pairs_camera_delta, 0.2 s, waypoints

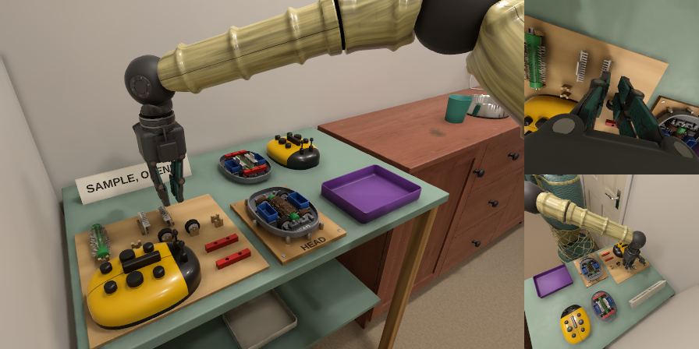R -195 37 669, 0 87 49, 85 -25 46, 16. Camera 1244, -1 -87 -49

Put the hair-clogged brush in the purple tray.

position x=+40 y=-15 z=-5 rotation rx=-0.1 ry=+0.0 rz=+0.0
